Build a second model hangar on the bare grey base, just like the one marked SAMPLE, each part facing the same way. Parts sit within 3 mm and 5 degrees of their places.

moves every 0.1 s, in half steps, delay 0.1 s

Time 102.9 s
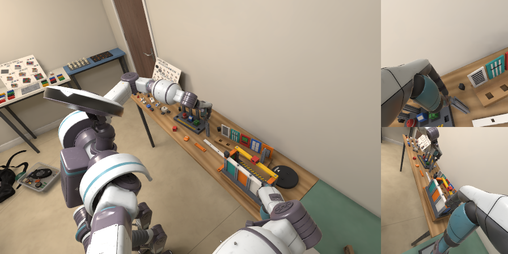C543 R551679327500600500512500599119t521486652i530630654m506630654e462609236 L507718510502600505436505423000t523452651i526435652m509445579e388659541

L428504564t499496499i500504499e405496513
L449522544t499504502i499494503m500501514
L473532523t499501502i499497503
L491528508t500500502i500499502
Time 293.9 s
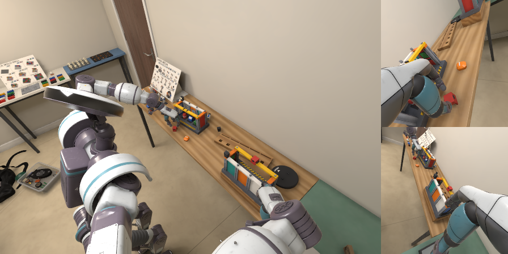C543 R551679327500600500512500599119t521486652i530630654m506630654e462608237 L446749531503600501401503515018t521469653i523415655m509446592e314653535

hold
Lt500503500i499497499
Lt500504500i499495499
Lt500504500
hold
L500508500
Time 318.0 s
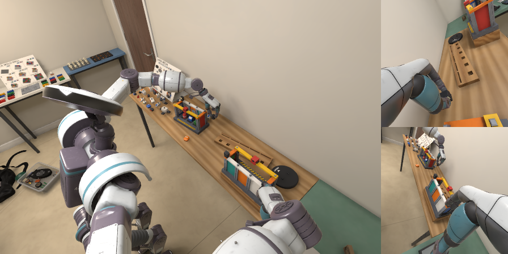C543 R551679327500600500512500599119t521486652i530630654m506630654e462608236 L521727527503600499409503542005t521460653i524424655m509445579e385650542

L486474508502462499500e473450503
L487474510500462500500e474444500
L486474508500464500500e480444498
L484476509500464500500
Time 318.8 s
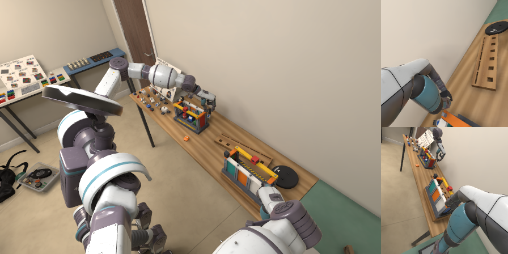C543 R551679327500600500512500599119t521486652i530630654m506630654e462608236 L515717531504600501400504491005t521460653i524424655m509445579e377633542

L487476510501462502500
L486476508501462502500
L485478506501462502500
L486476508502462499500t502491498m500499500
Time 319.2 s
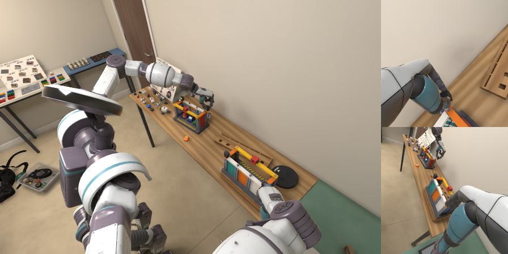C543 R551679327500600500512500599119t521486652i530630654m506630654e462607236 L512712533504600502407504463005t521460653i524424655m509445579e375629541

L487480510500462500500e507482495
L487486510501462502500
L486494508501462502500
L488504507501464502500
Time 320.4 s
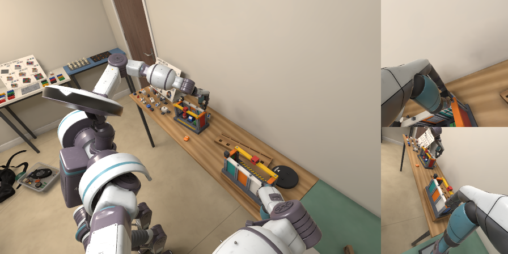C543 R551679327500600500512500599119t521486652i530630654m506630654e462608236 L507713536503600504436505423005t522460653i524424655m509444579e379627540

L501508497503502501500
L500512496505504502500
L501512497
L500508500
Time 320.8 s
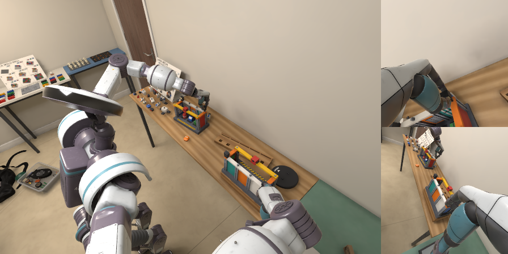C543 R551679327500600500512500599119t521486652i530630654m506630654e462608236 L507715536502600506435506424005t522460653i524424655m509444579e380627540

L500510500
L500510500
L500508500
hold
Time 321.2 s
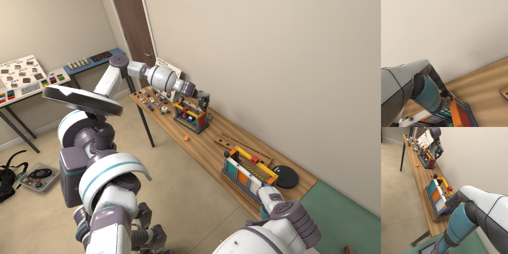C543 R551679327500600500512500599119t521486652i530630654m506630654e462608236 L507717536502600506435506424005t522460653i524424655m509444579e381628540

hold
hold
L498508501497500499500
L499518503495500498500
L499516503497498497500
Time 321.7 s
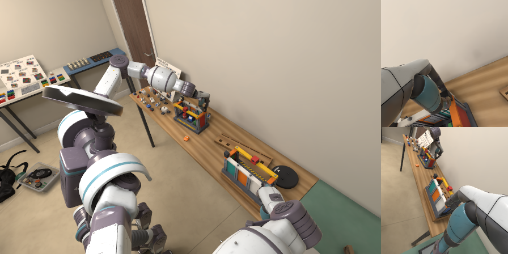C543 R551679327500600500512500599119t521486652i530630654m506630654e462608236 L507718536502600505435505424005t522460653i524424655m509444579e380629540

hold
hold
hold
L500504500t501496499i501505499
Lt501500500i500501500
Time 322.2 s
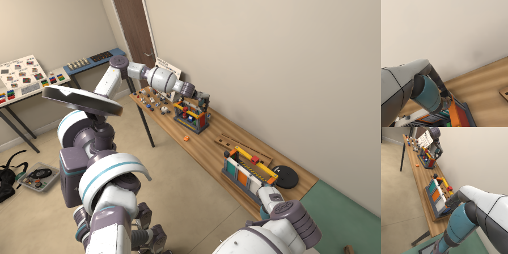C543 R551679327500600500512500599119t521486652i530630654m506630654e462608236 L507719536503600504436505424006t522460653i524424656m509444579e380630541

Lt500501500i500499500
hold
Lt500501500i500499500
Lt500501500i500499500
Lt500505500i499495500m500500501
Lt500508500i499492499m500499504
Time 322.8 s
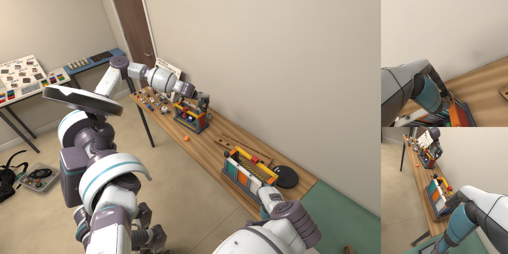C543 R551679327500600500512500599119t521486652i530630654m506630654e462608236 L507719536503600504436505424009t522462653i524422656m509444579e380631541

Lt500506500m500502508
Li500497500m500502510
Lm500501507
Lm500499504
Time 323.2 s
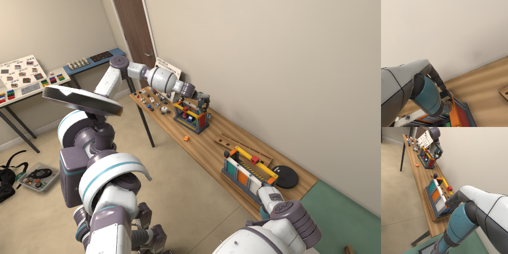C543 R551679327500600500512500599119t521486652i530630654m506630654e462608236 L507719536503600504436505424018t522469653i523415655m509446588e380631541

L500486500m500500503
L498462501e492478497
L482442499m500500502e471466498
L453436497e445468500
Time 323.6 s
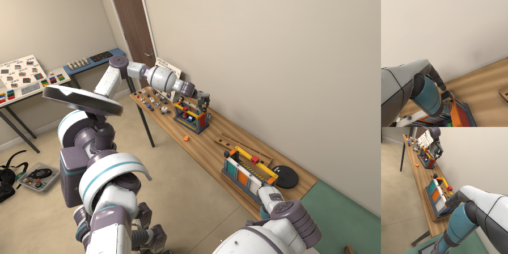C543 R551679327500600500512500599119t521486652i530630654m506630654e462608236 L507716536503600504436505424018t522469653i523415655m509446592e379629540

L423444494e423482503
L410448493498498501500e409488502
L402458495e402492499
L401462493499500503500
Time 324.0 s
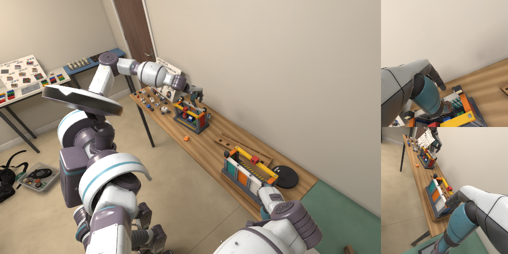C543 R551679327500600500512500599119t521486652i530630654m506630654e462608236 L493703535504600504436505423018t522469653i523415655m509445593e364624541

L403458492500500504500
L403460492
L403460492
L401460493e395538485
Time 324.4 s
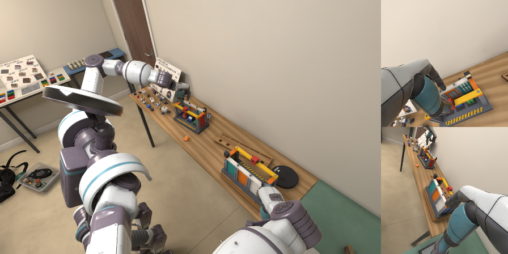C543 R551679327500600500512500599119t521486652i530630654m506630654e462608236 L472695534502600504436505423018t522469653i523415655m509445593e341626540

L402460495497498503500
L402460495
L404460494e407546471
L403460492e409554467
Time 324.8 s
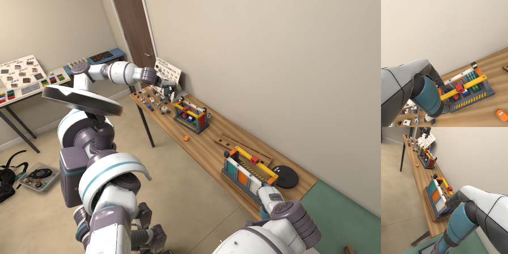C543 R551679327500600500512500599119t521486652i530630654m506630654e462608236 L448686532502600503437504423018t522469653i523415655m509445593e313637534

L403462492500500504500
L404462494
L420480496499498503500
L446510497
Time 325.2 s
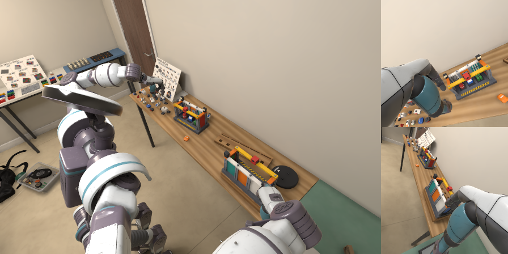C543 R551679327500600500512500599119t521486652i530630654m506630654e462608236 L430678531501600503437503423018t522469653i523415655m509445593e299645528

L474522500
L492514501
L500504500499500503500
hold
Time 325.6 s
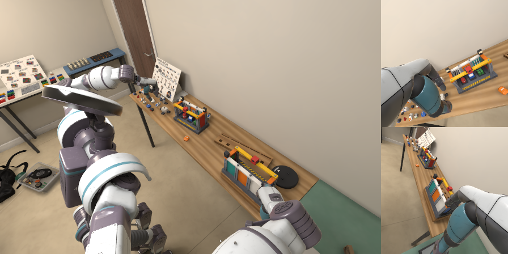C543 R551679327500600500512500599119t521486652i530630654m506630654e462608236 L422681530500600503437502422018t522469653i523415655m509445593e292650523

hold
hold
hold
hold
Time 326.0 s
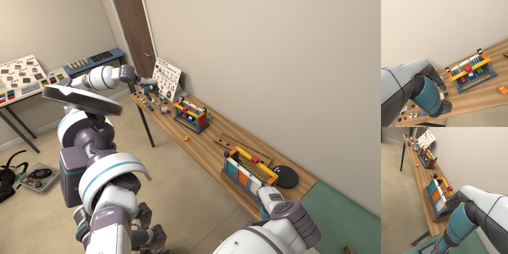C543 R551679327500600500512500599119t521486652i530630654m506630654e462608236 L422681530499600503437502422018t522469653i523415655m509445593e293650524

hold
hold
hold
hold
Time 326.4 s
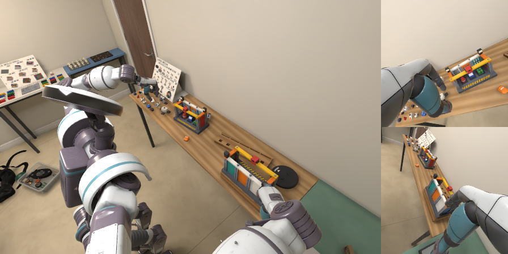C543 R551679327500600500512500599119t521486652i530630654m506630654e462608236 L422681530499600503437502422018t522469653i523415655m509445593e293650524

hold
hold
hold
hold
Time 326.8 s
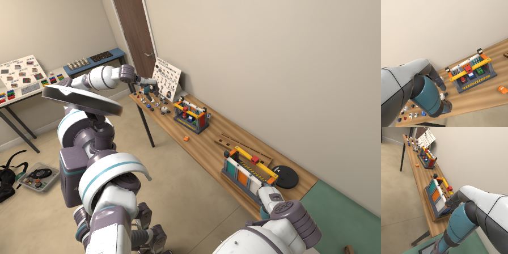C543 R551679327500600500512500599119t521486652i530630654m506630654e462608236 L422681530499600503437502422018t522469653i523415655m509445593e293650524

done
